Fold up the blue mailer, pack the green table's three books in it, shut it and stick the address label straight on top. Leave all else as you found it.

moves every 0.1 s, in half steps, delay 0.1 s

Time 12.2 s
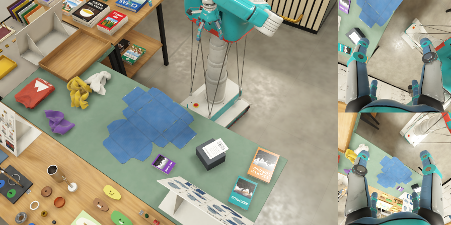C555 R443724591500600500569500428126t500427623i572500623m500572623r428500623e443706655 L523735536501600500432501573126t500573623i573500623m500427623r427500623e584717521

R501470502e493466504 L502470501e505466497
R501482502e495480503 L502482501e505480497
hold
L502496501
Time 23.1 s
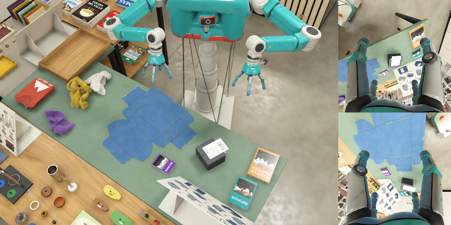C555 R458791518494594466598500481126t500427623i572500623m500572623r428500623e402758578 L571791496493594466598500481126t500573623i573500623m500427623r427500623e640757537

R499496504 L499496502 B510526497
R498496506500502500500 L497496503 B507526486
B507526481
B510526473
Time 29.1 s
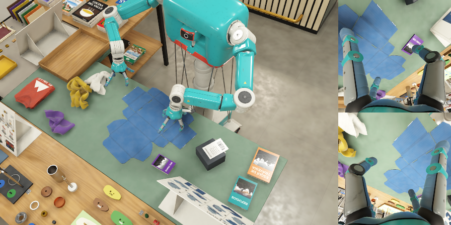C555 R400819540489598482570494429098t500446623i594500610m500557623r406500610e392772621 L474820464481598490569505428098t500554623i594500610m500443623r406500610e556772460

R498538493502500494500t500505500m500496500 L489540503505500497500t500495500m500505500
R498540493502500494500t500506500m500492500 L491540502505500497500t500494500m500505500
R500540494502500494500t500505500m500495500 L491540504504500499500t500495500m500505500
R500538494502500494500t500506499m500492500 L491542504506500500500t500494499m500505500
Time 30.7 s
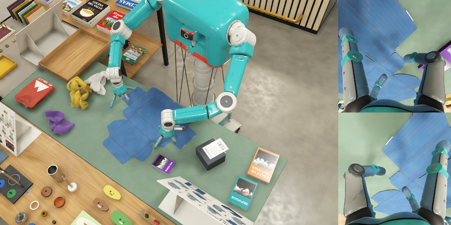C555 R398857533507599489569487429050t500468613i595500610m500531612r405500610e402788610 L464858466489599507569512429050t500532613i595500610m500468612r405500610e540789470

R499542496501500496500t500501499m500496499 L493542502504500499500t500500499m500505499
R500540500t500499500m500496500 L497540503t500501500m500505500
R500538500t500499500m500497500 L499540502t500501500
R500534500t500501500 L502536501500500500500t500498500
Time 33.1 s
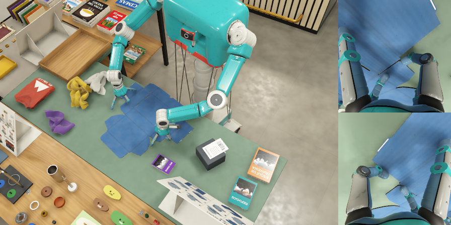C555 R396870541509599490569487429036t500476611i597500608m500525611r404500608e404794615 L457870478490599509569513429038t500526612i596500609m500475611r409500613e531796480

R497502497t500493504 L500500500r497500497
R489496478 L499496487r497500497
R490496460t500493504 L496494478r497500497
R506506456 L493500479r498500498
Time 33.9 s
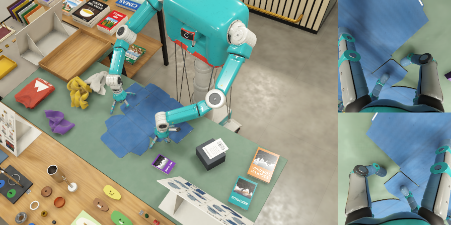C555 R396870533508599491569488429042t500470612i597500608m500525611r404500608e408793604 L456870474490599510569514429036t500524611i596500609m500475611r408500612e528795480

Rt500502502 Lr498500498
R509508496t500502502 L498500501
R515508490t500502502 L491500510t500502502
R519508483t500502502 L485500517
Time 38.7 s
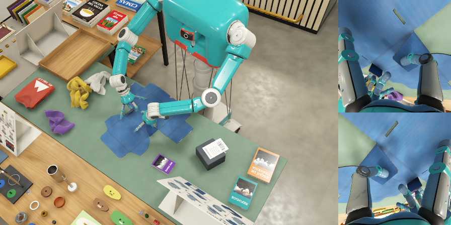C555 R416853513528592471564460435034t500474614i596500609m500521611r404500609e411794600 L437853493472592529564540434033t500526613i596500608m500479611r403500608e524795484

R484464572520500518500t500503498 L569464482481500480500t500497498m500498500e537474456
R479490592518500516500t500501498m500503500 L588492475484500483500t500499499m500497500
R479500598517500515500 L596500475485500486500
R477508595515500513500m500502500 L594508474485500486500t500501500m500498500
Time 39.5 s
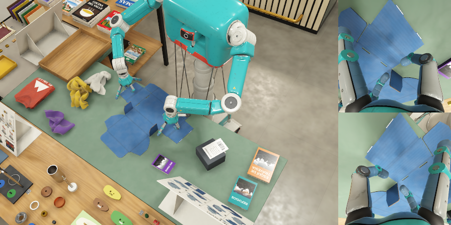C555 R406853549508599492569489429037t500475611i596500609m500525611r404500609e398788624 L472853482492599508570511429036t500525611i596500608m500475611r403500608e546790469

R472554577 L575556469501500502500
R479544561499498498500 L558542477
R489522530 L530520488
R496502507500500500500
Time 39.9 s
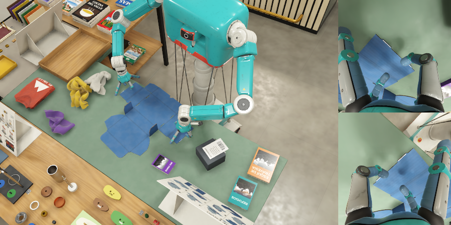C555 R400864563509599491570488429037t500475611i596500609m500525611r404500609e398791638 L487863477491599509570512429036t500525611i596500608m500475611r403500608e561792468

hold
hold
hold
hold
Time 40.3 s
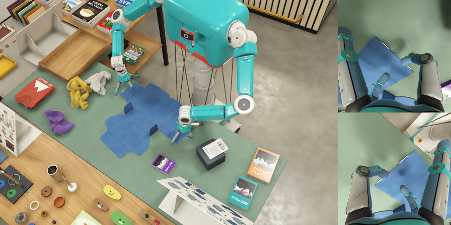C555 R400864563509599491570488429037t500475611i596500609m500525611r404500609e398791638 L487864476491599509570512429036t500525611i596500608m500475611r403500608e562793468

L501496502
hold
hold
L502496501
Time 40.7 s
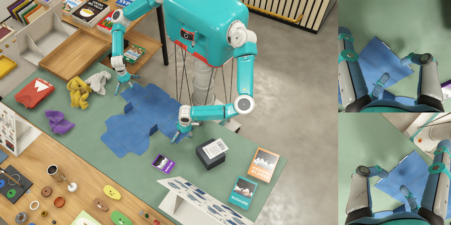C555 R400864563509599491570488429037t500475611i596500609m500525611r404500609e398791638 L487863477491599508570512429036t500525611i596500608m500475611r403500608e562792468

hold
R502500501 L501498502
R501514502 L499514504
R501530502 L497532503500502500500
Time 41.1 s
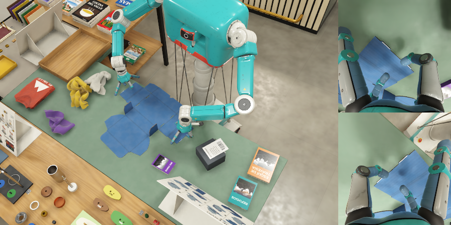C555 R400864563509599491570488429037t500475611i596500609m500525611r404500609e399791638 L487864477491599508570512429036t500525611i596500608m500475611r403500608e562792468

R501534502 L497534503
R502530501 L499528504
R502516501 L501516502
hold
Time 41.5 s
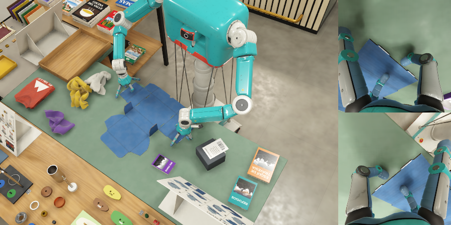C555 R400870563508599491569488429035t500476609i596500609m500524611r404500609e400794637 L486870477491599509569512429036t500524611i596500608m500475611r403500608e560796471

R503508503t500498503 Lt500501501
Rm500501501 L499502502
Rt500497504 Lt500502501
Lt500502502
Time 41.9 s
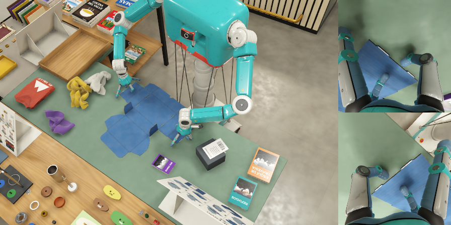C555 R400870563508599491570488429035t500476609i596500609m500525611r404500609e400794637 L486871477492599508569512429036t500524610i596500608m500475611r403500608e560796471

R504508501
R509506496t500496504m500502501 L493500509
R518504488t500496505 L486500515
R521504483 L482500520t500502502
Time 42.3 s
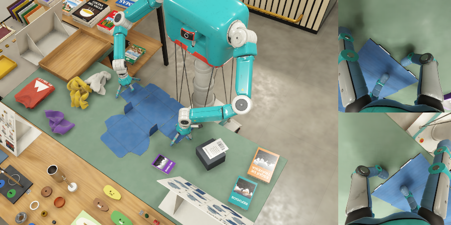C555 R401870563508599492570489429037t500475610i596500609m500525611r404500609e400794636 L485871478492599508569512429037t500525611i596500608m500475611r403500608e559796471

R521502483t500497504m500499500 L484500518
R518504486m500499500 L487500517
R513506491497500495500t500502502 L490502512503500503500t500497501
R510504494487500486500t500505502 L495500509513500512500
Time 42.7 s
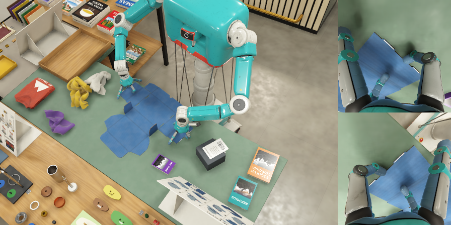C555 R403869560507599492569490429044t500468613i596500609m500525611r404500609e401794634 L483870480492599507569511429043t500531612i596500608m500475611r403500608e557797472

R509500496477500477500t500507501 L495496509523500521500t500493500
R511498497472500474500t500508501 L496494507527502524500t500492500
R512498495476498475500t500509500 L496494507525502523500t500490499
R512496493491498489500t500510499 L493490510510500509500t500489498
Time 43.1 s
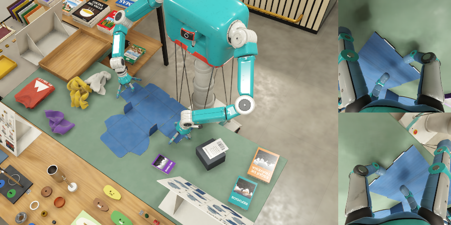C555 R402868561519596479566471431043t500469614i596500609m500525611r404500609e401795640 L484868480480596521567529431043t500531613i596500608m500475611r403500608e563797471

R515490490509500507500t500512498 L490486514492500492500t500489497
R518484486522500519500t500513496 L485480517479502480500t500488496
R516480486526498526500t500514494 L484476518472500474500t500487495
R519478483529498529500t500515493 L484478520471500471500t500485494
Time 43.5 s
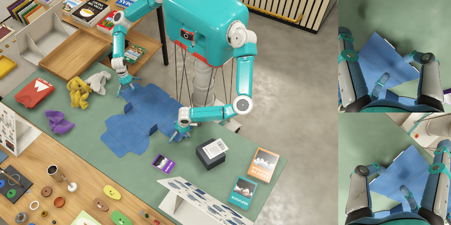C555 R403866560511599489568484429044t500468616i596500609m500525611r404500609e400793638 L483866480489599511569516429043t500531615i596500608m500475611r403500608e561795470

R520480481531500531500t500516492 L481480524469500471500t500485493
R523480475531500531500t500517491 L478480527469502471500t500484492
R526480474529498529500t500518489 L475482528471502471500t500484491
R523486477517498519500t500518488 L478488525483500481500t500483490
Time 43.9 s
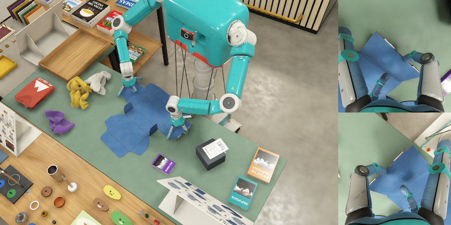C555 R405862559487598514568519429043t500469616i596500609m500525611r404500609e400791623 L482862482513598486569481430042t500530615i596500608m500475611r403500608e545793471

R515496483505498505500t500519487 L486496519495500495500t500482489
Rt500519487 Lt500481488
Rt500519488 Lt500482488
Rt500518489 Lt500483489
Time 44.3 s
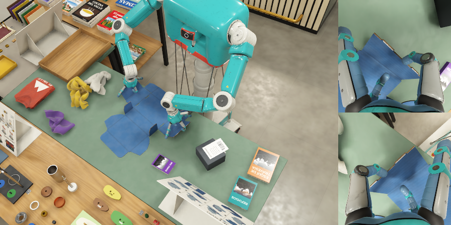C555 R406860558481596520566528430040t500472611i596500609m500525611r404500609e401791617 L481860483519596480568472432039t500527611i596500608m500475611r403500608e538792474

R517504482500498500500t500517490 L487506517501502498500t500484491
R527498470510498509500t500517491 L477500529491502489500
R526500472510498509500t500516493 L478502527491500489500t500489498
R504514495495498495500t500513497e498500506 L504516501505500504500
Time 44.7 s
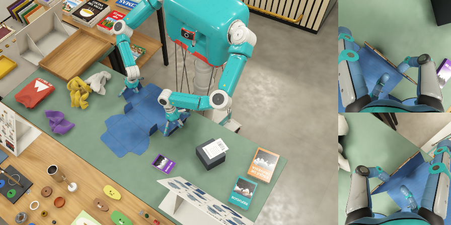C555 R408858556476594524565534432031t500481602i596500609m500525611r404500609e403791612 L478858486523594475565466432026t500514599i596500608m500475611r403500608e534792475

R478522525481500480500t500505505 L528520473520500518500t500500507
R470518533473500472500t500498510 L534516466528500526500t500505511
R480500528475498472500t500493512m500504500 L525498478528500526500t500512516m500496500
R501462511481498478500t500490512 L509460498521500520500t500516515e553480473
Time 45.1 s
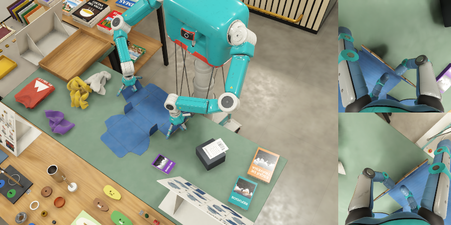C555 R404860560489599511569515429023t500489600i596500609m500525611r404500609e399789621 L483860481511599489569485429024t500513601i596500608m500475611r403500608e543792471

R517424499487500486500t500484510m500505500 L498422516513500514500t500516509m500495500
R525406492490502491500t500483508m500506502 L492406527507500510500t500514505m500494503
R525416491493500494500t500486505 L492416527507500506500t500508501
R514456494497500497500 L496454513t500504500m500497502
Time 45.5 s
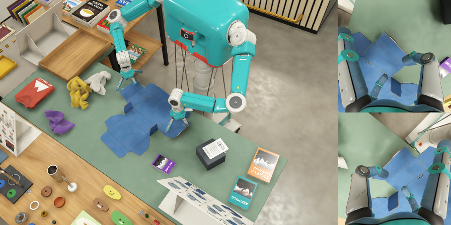C555 R408844559499600501570501428046t500472613i596500609m500531612r404500609e395784630 L482844485500600498570499428048t500531614i596500608m500469612r403500608e551787466

R504486499 L499486504502500501500
hold
hold
Lt500501501i499500501m500499501r501500501
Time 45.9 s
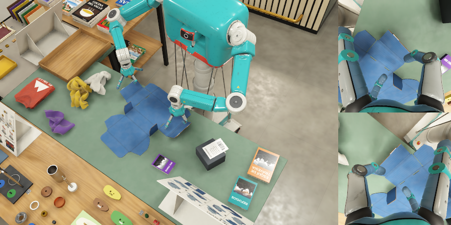C555 R409841558500600500570500428053t500467614i596500609m500533613r404500609e395783629 L481841486500600500570500428052t500533614i596500608m500467614r403500608e551785465

Lt500507505i495500505m500492506r505500505
Lt500520510i487500510m500478511r513500510
Lt500532510i480500513m500470510r520500513
Lt500530505i480500511m500468504r520500511
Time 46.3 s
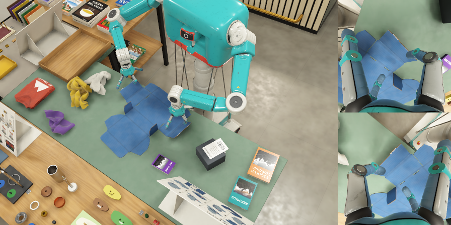C555 R409841558500600500570500428053t500467614i596500609m500533613r404500609e395782629 L481841486500600500570500428077t500545621i590500614m500454622r410500614e551785465

Lr514500507
Lt500510498
Lt500505499
hold
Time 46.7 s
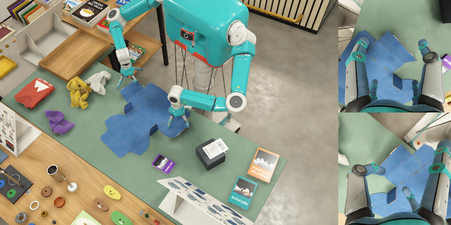C555 R409841558500600500570500428053t500467614i596500609m500533613r404500609e395782629 L481841486500600500570500428126t500571624i573500623m500428624r427500623e551785465

hold
Rt500498502i499500501m500502502r501500501
Rt500488508i493500506m500512508r507500506
Rt500476510i485500511m500526511r515500511
Rt500468508i479500513m500531509r521500513
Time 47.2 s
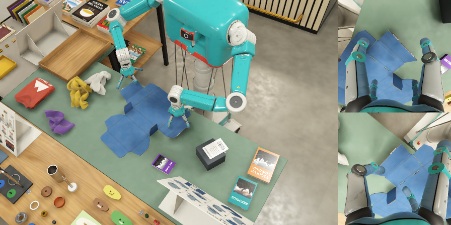C555 R409841558500600500570500428059t500464616i595500610m500536616r405500610e395783629 L481841486500600500570500428126t500573623i573500623m500428623r427500623e551785465

Rt500475503i482500510m500526503r518500510
Rt500484500m500517499
Rt500491498
Rt500495499
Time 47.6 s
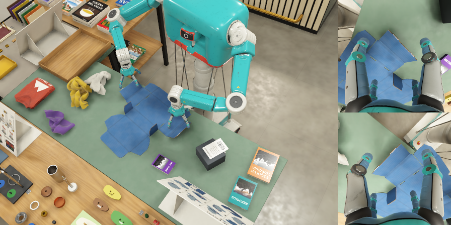C555 R409841558500600500570500428123t500432624i575500623m500568624r425500622e395783629 L481841486500600500570500428126t500573623i573500623m500428623r427500623e551785465

Rt500498499i498500500m500501499r502500500 Lt500499500i499500501r501500500
R515500498500492500500t500502500i496500500m500498500r504500500 L492498506500508500500t500497501i495500502m500503501r504500501
R539504494499482502500t500502500i498500500m500499500r502500500 L479500517500520500500t500492503i486500504m500512504r513500504
R552504492499474504500t500505500i495500500m500495500r505500500 L470502525500526500500t500496500i495500500m500504500r504500500
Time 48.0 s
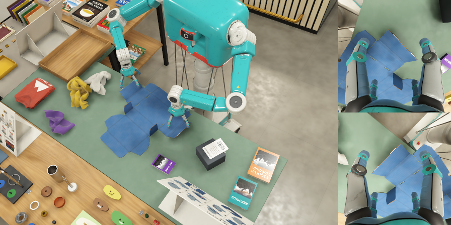C555 R410841558500600500571500430126t500428623i571500623m500571623r429500623e395783629 L481841486500600500568500427126t500572624i572500623m500428624r429500623e550785466

R557504491497472503500t500504501i494500502m500493502r506500502 L468504524500528500500m500502499r502500499
R557504491497472503500t500512503i482500504m500482504r518500504 L468502524500530500500t500500498i501500498r499500498
R558506491499472504500t500503500i496500500m500497500r504500500 L468502526500530500500t500498499i499500499m500501499r501500499
R557506491499472504500i500500498m500500498 L468502524500528500500t500497499i497500499m500503499r503500499
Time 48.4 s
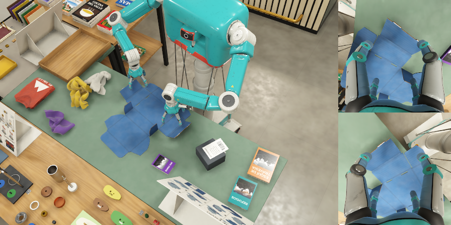C555 R422843556497600498584501446116t500434624i564500625m500564625r436500625e396785624 L473842491500600500551500414120t500567624i566500624m500433624r434500624e542785468

R555504490499472504500t500499498i503500497m500503497r497500497 L468502524499528502500t500495499i496500499m500504499r503500499
R555504490499472502500t500504499i500500498r500500498 L468500524499528502500t500496500i496500500m500505500r504500500
R557504491499472502500i497500499m500497499r503500499 L468502524500528500500t500496500i495500500m500505500r504500500
R557504491499474504500t500505500i496500500m500496500r504500500 L469504522500528500500t500492500i495500500m500505500r505500500
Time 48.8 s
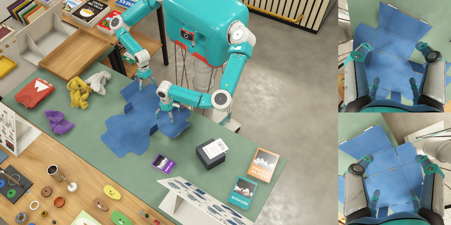C555 R434845553495600497594504465111t500437623i561500623m500562623r439500623e399788618 L466843497500600500531500405111t500562623i561500623m500438623r438500623e534785471

R557506491497474503500t500505500i495500500m500495500r505500500 L469508521500526500500t500492500i495500500m500505500r505500500
R558510493496472505500t500508500i495500500m500495500r505500500 L470512519500520500500t500491500i495500500m500504500r505500500
R560516494493472509500t500508500i495500500m500495500r505500500 L470514517499518502500t500494500i495500500m500505500r506500500
R554528499489476516500i495500500m500495500r505500500 L473520513499514502500t500494500i495500500m500509500
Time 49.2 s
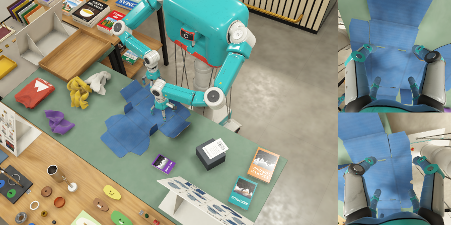C555 R446847551493600494599506485099t500444623i556500623m500557623r444500623e403790610 L459846501500600500513500401098t500554623i556500623m500443623r443500623e526785475

R547542509483482522500t500499500i495500500m500495500r505500500 L476526510498510499500t500495500i495500500m500505500r505500500
R537552515477490525500t500499500i496500500m500495500r504500500 L475530508498508499500t500494500i495500500m500505500r505500500
R528556518474496526500t500500499 L475530508500506500500t500495500i494500500m500505500r506500500
R517558515474500526500t500502500m500498500 L476532506500506500500t500494500i495500500r506500500
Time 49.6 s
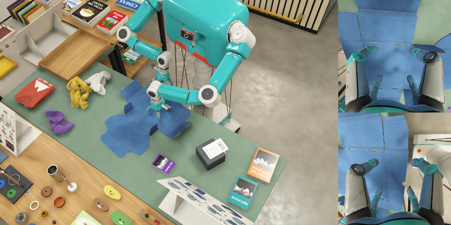C555 R456856552479596480598521497091t500448623i551500623m500552623r449500623e409797607 L453852503500600500504500400084t500547623i550500623m500449623r449500623e520786480

R509562507472500527500t500504500i491500500m500491500r509500500 L476534504499506502500t500495500i495500500m500505500r505500500
R501546502480500519500t500508500i484500499m500485499r516500499 L480536505499504502500t500496500i495500500m500505500r505500500
R501518502492500508500t500501500i497500500m500497500r503500500 L486542504500504500500i495500500m500505500r505500500
Ri506500500m500506500r494500500 L491548502i495500500m500505500r505500500
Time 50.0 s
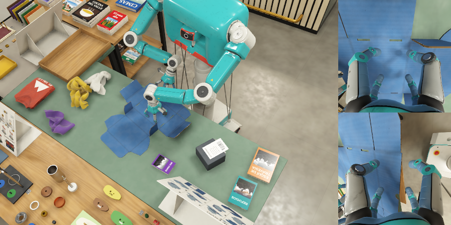C555 R458868553463586464593537491079t500452623i544500623m500544623r456500623e416805608 L448860504500600500500500400073t500541623i545500623m500455623r455500623e516789486

R500498500 L498548501t500498500i497500500m500503500r503500500
Rt500498500 L502532501t500493499i491500499m500509499r509500499
L504520501t500498500i496500500m500503500r503500500
Ri501500500m500501500r499500500 Lt500501500i498500500m500502500r501500500
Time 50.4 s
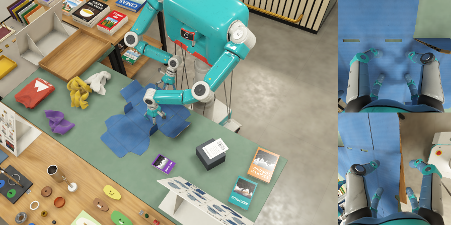C555 R458868553462585463592537491084t500451623i549500623m500549623r451500623e417805608 L446867504500600500498500400066t500538623i542500623m500459623r459500623e514792490

Li498500501m500502501r501500501
Lt500505500
Li497500501
Lt500504501i497500502
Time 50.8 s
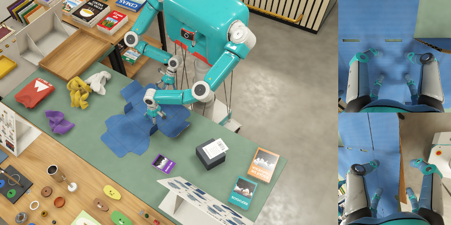C555 R458868554462585463592537491086t500451623i550500623m500550623r450500623e417805608 L446867504500600500498500400065t500538623i541500622m500459622r460500622e514792491

R497498497 Lt500501501
Lt500499501i496500502m500503502
Lt500497499i494500500m500505500r505500500
Lt500492499i489500499m500511499r510500499
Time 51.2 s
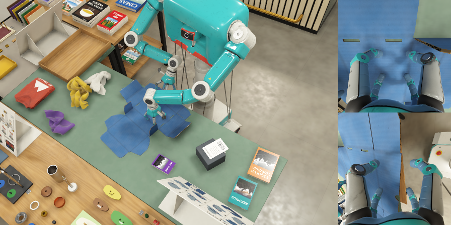C555 R458868553462585463592537491086t500451623i550500623m500550623r450500623e417805608 L446867504500600500498500400068t500541624i541500623m500459623r460500623e513792491

Lt500494499i491500499m500510499r509500499
R495500496 Lt500502500i498500500m500501500r500500501
R482500483 Li499500501m500498501r497500501
R469498471 Lt500506501m500496501r494500501
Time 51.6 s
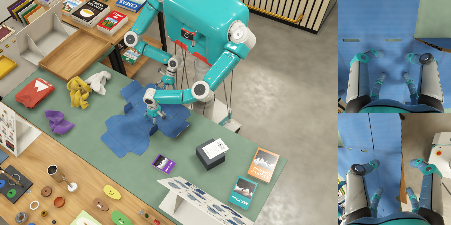C555 R457869553462585463592537491086t500451623i550500623m500550623r450500623e416805608 L446867505500600500498500400059t500536622i540500622m500463622r465500622e513792491

R472484474502500499500
R481468480505500495500 Lt500504501i499500502m500495502r493500502
R484456483509500490500 Lr492500502
R481450480512500487500t500501500i497500500m500498500r502500500 Lm500494502r492500502
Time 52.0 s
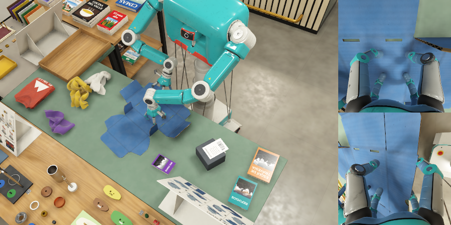C555 R452865548464587466593535492087t500451623i552500623m500551623r450500623e413801607 L446867505500600500498500400063t500539623i540500622m500463622r464500622e513792491

R474450474517500482500t500505500i491500500m500491500r508500500 Lm500493502r492500502
R467456468523502477500t500510499i484500499m500484499r515500499 Lr491500501
R463466461526502474500t500517498i473500497m500473496r524500496 Lm500492502
R458476457526502472500t500514498r520500496 Lr490500501
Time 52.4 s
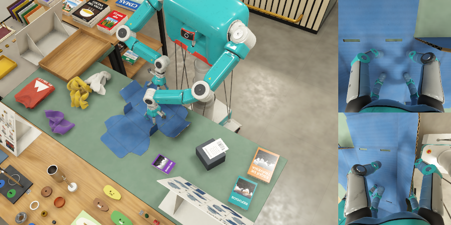C555 R447856544478595479598522497075t500457623i546500623m500546623r459500623e408793605 L446867505500600500499500400065t500542623i539500623m500463623r462500623e513792491

R455490454522500475500t500497501i500500501m500500501r494500501 Lm500491501
R452502455519500478500t500494501i506500501m500504501r489500502 Lt500499500i501500502r493500501
R456516458515502483500i510500502m500507502 Lm500490501
R461528460512502487500t500499500 Lt500498500i502500502
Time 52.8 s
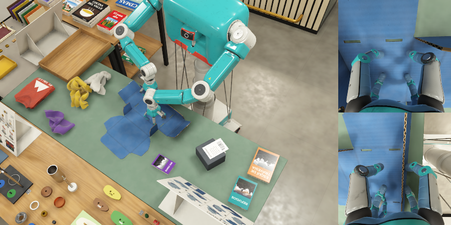C555 R439855535495600495600505499067t500460623i539500623m500540623r462500623e406788601 L446867505500600500499500400067t500542624i538500623m500462623r459500623e513792491

R466536466508500494500i502500500r499500500
R474536474502500499500i499500500m500498500 Li503500502m500492501r495500501
R483526485 Li504500502
Ri496500500m500495500 Lr496500501
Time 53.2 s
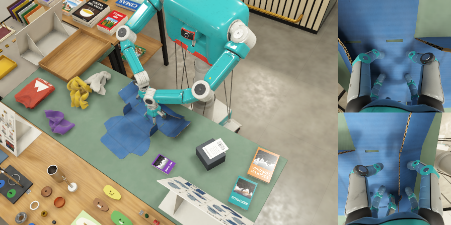C555 R435860531502600501600498500072t500460623i543500623m500545623r460500623e410788596 L446867505500600500499500400068t500540624i537500623m500459623r458500623e513792491

Ri495500500m500493500 L502520499i506500502r497500501
Ri494500500m500492501 Lr498500501
Rm500491501 Li507500502
Ri493500500m500490501 Li508500502m500495502r499500501
R490514493i492500501m500489502
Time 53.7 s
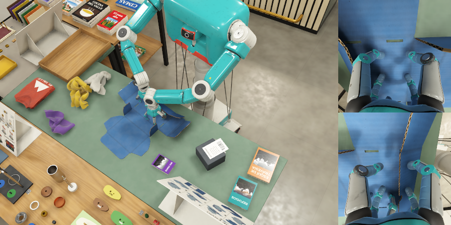C555 R435860531503600502600497501072t500460623i544500622m500545622r460500623e410788596 L446867505500600500499500400068t500540624i537500623m500459623r458500623e513792491

R501496504i491500501m500488502 Li509500502r500500501
R514474516t500501500i493500500m500491501r501500500 Li509500501
R525452528i497500499m500494499 Li509500501m500496501
R524438527t500505500i496500499m500495498r506500500 Li509500501r499500500
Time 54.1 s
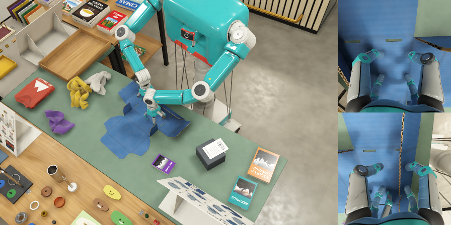C555 R437856533501600500600499500067t500460623i537500623m500540624r461500623e408788598 L446867504500600501499501400069t500540624i539500623m500458624r459500624e514792490

R495442505t500507499i493500499m500494498r510500499 Lr499500500
R460454480499502502500t500508499i492500499m500493499r511500499 L508514502t500503500i513500501m500493501r495500500
R427472465498500501500t500508498i490500498m500491498r511500498 L509492513t500504500i514500501m500493501
R409488460495500503500t500508499i490500498m500490498r510500498 L511472528t500505500i516500500m500491500r493500500
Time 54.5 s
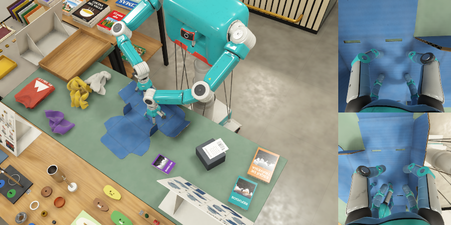C555 R433845532499600499600501499053t500467622i531500622m500534622r470500622e404782599 L446867505500600501499501400071t500541624i542500624m500457624r458500624e514792490

R405494461495500505500t500499501i500500501m500499501r500500501 L512468553t500511500i514500499m500487499r489500500
R404496463495500505500t500502501i495500500m500495500r504500500 L513482566t500511500i506500499m500491499r489500500
R404496463495500503500t500497502i505500502m500503502r494500502 L510494546i502500499m500495499
R412496465495500503500t500499501 Lr496500499
